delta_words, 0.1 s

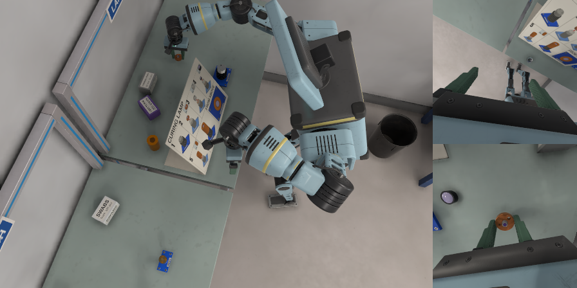R -194 1463 1121, 0 100 -2, -99 0 14, 38. L 51 1122 451, 0 100 0, -1 0 100, 110. Base. Camera 1521, 0 92 40, 100 0 0

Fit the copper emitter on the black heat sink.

R right 24 up 38 near 9 cw 16 close 6 L right 0 B500500500
